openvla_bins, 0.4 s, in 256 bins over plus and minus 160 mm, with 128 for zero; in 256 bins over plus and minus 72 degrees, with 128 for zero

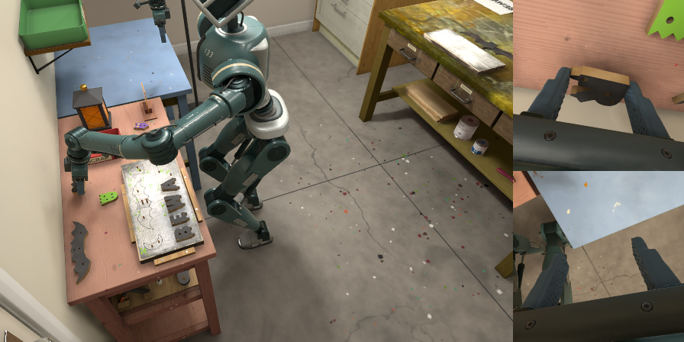R -411 -599 1605, -1 67 74, -19 -73 66, 70. L -610 46 1264, -27 71 65, 32 71 -63, 60. Base. Camera 1027, 1 -67 -74

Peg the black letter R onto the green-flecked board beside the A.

128 128 128 128 128 128 163 200 104 124 127 164 160 116 128 128 128
